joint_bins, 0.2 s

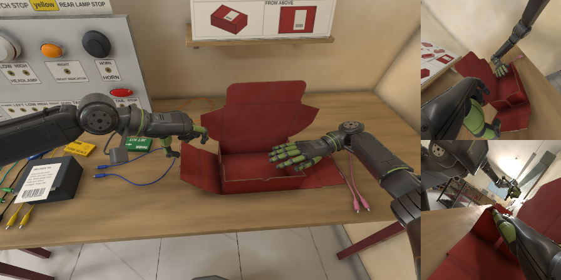R joints 42 46 -39 50 125 -104 -102, 423 -306 3, -17 53 -83, -9 83 54, 26, tips 51 105 74, 26 139 103, 5 153 101, -18 145 98, -40 123 85. L joints 82 45 -86 113 98 -36 -17, 427 9 159, 7 -33 -94, -22 92 -33, 39, tips 15 -10 116, 15 -84 117, 6 -44 74, -10 -40 66, -22 -39 60. Torso joints 398. Base. Camera 97 -6 546, 67 -7 -73, -11 -99 0

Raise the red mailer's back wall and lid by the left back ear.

128 128 128 129 128 128 128 80 128 128 128 128 128 128 128 128 128 128 128 128 128 128 128 134 96 127 100 137 104 115 104 128 131 126 128 125 126 127 128 129 128 128 128 128 128 128 128 128 128 128
